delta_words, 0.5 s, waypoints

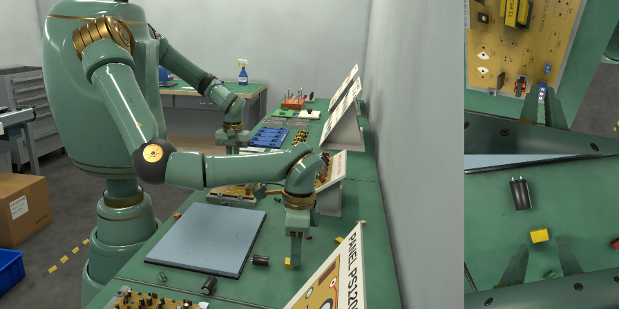R 138 476 716, 0 100 0, 16 0 99, 42. L 1 455 1221, 0 100 0, -96 0 28, 11. Base. Camera 1306, 0 32 95, 100 0 0

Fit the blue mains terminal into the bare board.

L down 7 close 4
